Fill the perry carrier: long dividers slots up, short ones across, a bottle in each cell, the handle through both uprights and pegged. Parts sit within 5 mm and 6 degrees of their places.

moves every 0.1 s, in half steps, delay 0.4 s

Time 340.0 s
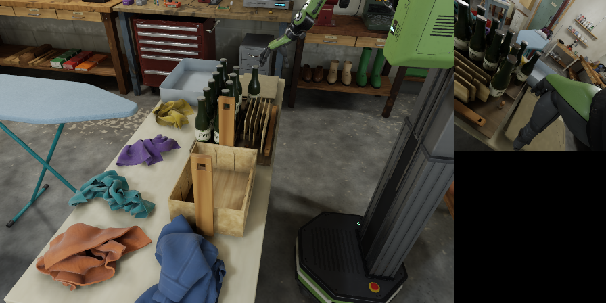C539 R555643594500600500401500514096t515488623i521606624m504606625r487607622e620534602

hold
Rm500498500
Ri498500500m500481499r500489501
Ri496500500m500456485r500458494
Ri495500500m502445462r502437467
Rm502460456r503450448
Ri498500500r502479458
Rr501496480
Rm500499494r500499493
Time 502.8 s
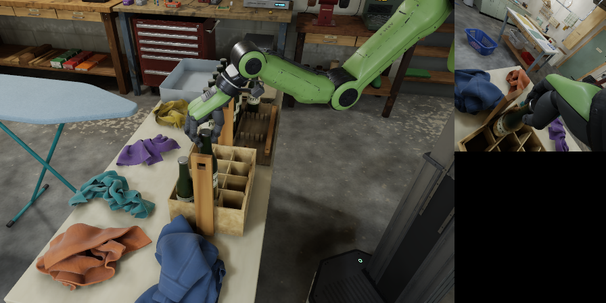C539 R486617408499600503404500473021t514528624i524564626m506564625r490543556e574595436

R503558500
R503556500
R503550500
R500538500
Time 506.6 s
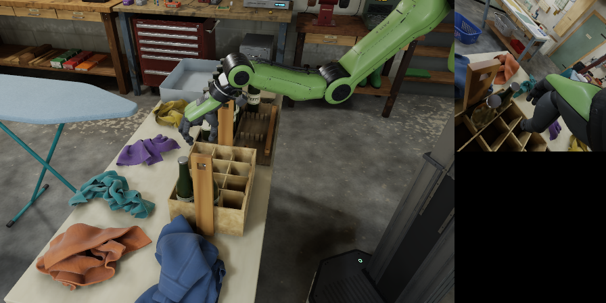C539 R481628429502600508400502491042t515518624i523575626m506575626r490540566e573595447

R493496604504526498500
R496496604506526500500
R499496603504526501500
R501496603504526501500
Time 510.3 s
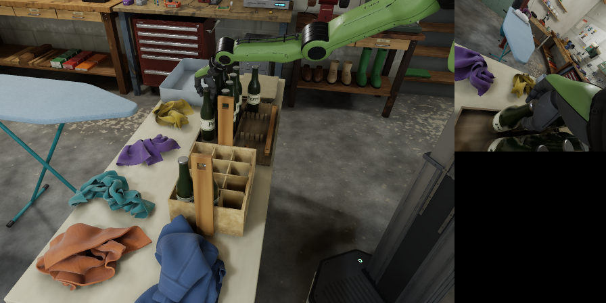C539 R481641517509599511422500563031t515524624i523569626m506570626r490540566e567579482

Rt501514497i499492498m500495497r500500499
Rt502524493i499488496m500491495r500500497
Rt502523493m500490496
Ri498488496m499489496r500500497
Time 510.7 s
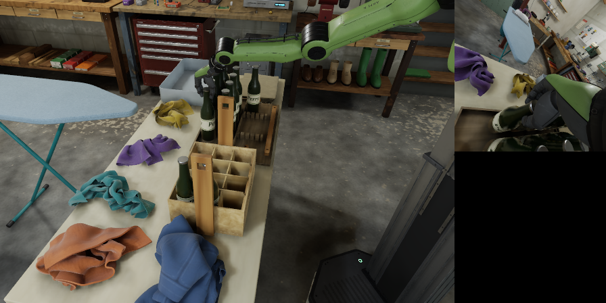C539 R481641517509599511422500563025t515525625i524566626m506563626r490540566e567579482

R500500497501498501500t502522493r500500497
Rt503523492i498487496
R500498500500500500500m500489495r500500497
hold
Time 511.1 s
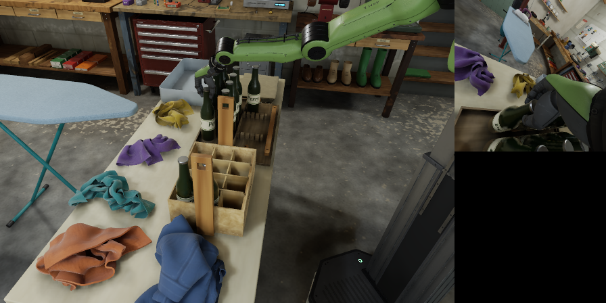C539 R481641517509599511422500563021t515528624i524565625m506563625r490541563e567579482

Rt503523492r500501497
Rt503524492
Rr500501498
Rr500501499
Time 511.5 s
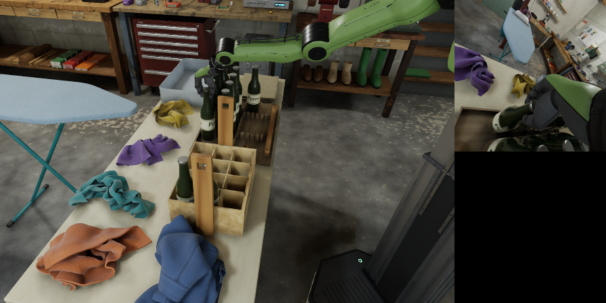C539 R481641517509599511422500562021t515528624i524565625m506563625r490541559e567579482

hold
R499498499
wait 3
R500488500500502500500
R499476499500504500500
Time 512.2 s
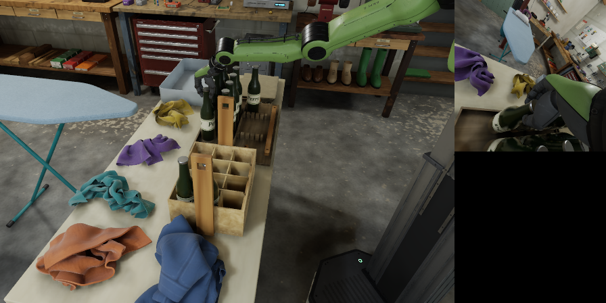C539 R480641517509599511422500562021t515528624i524564625m506563625r490542556e567579482

R498460496500506500500t503526491i497486496m500488495r500501499
R498450490t503528490i497484495m500487494
R497444473501500499500t503530488i497483494m499486493
R495444455501494499500
R489444434501486499500
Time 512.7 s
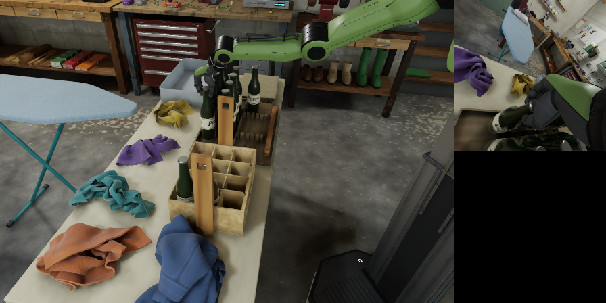C539 R480639517509599510423500564021t515528624i524565625m506563625r490542556e567579483

R487444419501482499500m500486494
R489442407501478499500
R495444404501476499500
R499448402500474500500
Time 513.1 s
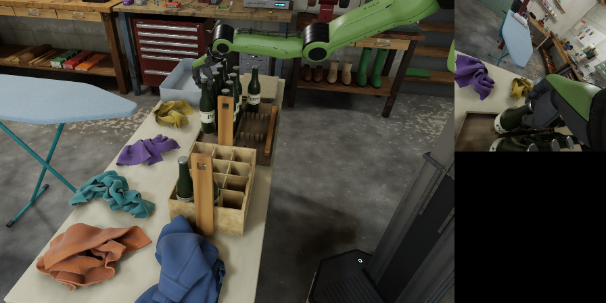C539 R479629511510599512422500563020t515528624i524565626m505563625r490543555e568580483

R503454401500474500500
R509462398499472499500
R513470396499472499500
R518478393499470499500
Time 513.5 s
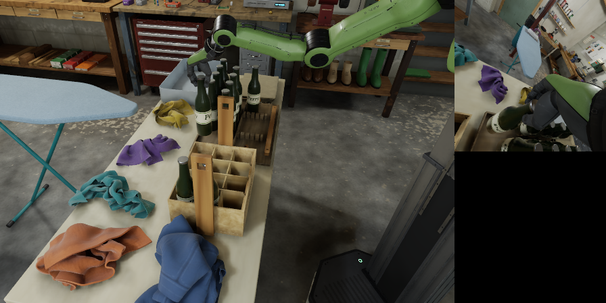C539 R478618492508599514413500549020t515528624i524565626m506563625r490543555e568583479

R524484392498470496500
R530492392497468495500
R532496395498468493500
R537500396498466493500
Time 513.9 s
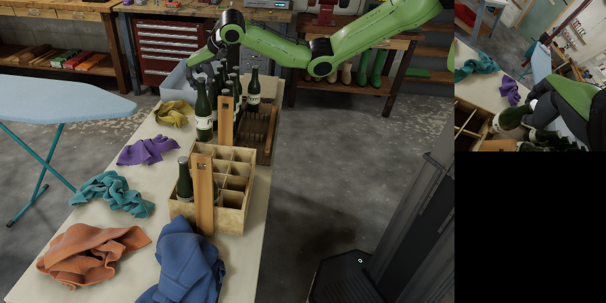C539 R480611472505599515405501530020t515528624i524565626m506563625r490543555e569587472

R537500396498466493500
R540504396497466495500
R540504399498466496500
R541504400497464497500
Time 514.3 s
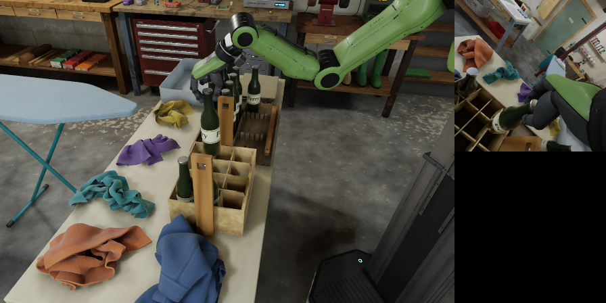C539 R487610450506599516400504507020t515528624i524565626m506563625r490543555e571592462

R540502402497464500500
R533502412497468503500
R527502425496472504500
R519500439497476506500
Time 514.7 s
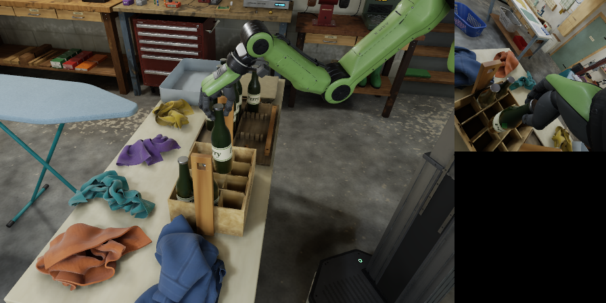C539 R495612430505599516402508482020t515528624i524565626m506563625r490543555e575597450

R514498451497482506500
R509498463497486506500
R508498473497490506500
R505496483499494504500
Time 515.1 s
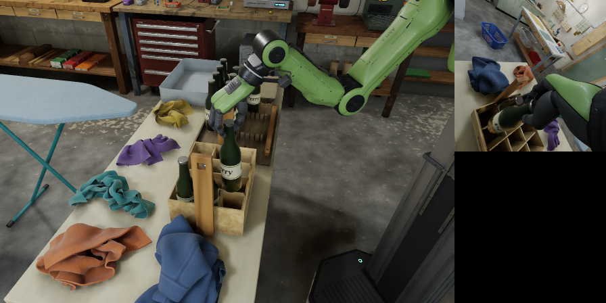C539 R501613413499599514408505460020t515528624i524565626m506563625r490543555e581601439

R504496490499496501500
R503496494
hold
hold
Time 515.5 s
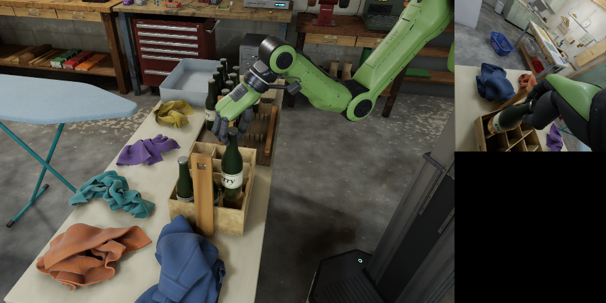C539 R503613406494599512413500451020t515528624i524565626m506563625r490543555e584602434

hold
hold
hold
R503496500
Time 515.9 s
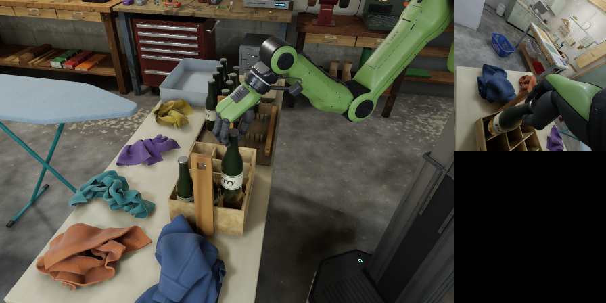C539 R503613405493599512413500450020t515528624i524565626m506563625r490543555e585602433

hold
hold
hold
R501500499
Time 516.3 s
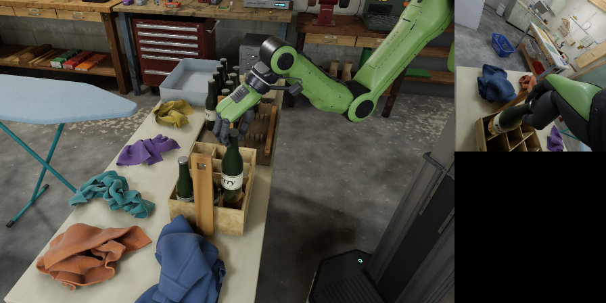C539 R503613405493599512413500450020t515528624i524565626m506563625r490543555e585602433

R501504499501498501500
R501508499
R503510500
R503514500
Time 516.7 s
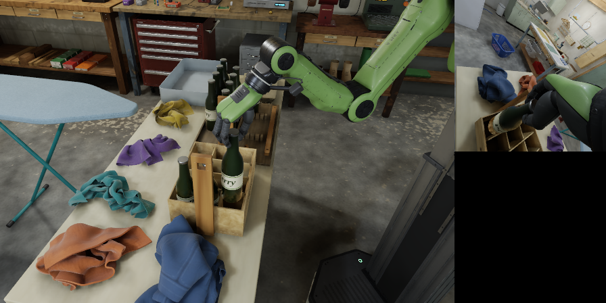C539 R503613405493599512413500450020t515528624i524565626m506563625r490543555e585603433

R501516499
R500522500
R501530501
R501542501
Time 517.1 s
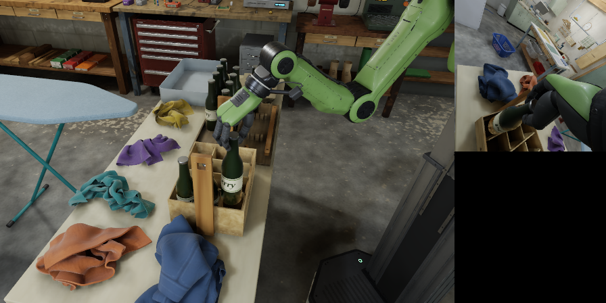C539 R503616404493599512414500449020t515528624i524565626m506563625r490543555e586603433

R501552501
R501558501500502500500
R501558501
R500548500t502529489
